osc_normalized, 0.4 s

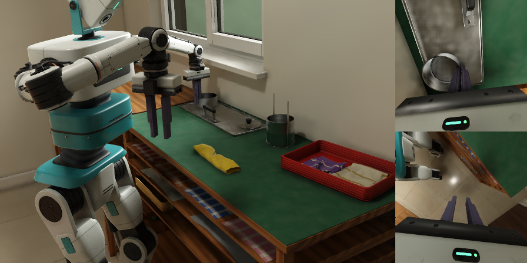R 402 -162 262, 0 0 -100, 100 1 0, 29. L 51 810 37, 0 0 -100, -59 -80 0, 3. Base. Camera 1006 -1166 702, -41 84 -35, 91 42 -5

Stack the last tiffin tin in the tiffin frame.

[0.000, 0.000, 0.000, 0.000, 0.000, 0.000, 0.54, -0.001, -0.008, 0.076, 0.004, -0.004, 0.013, 1.00, 0.000, 0.000, 0.000]
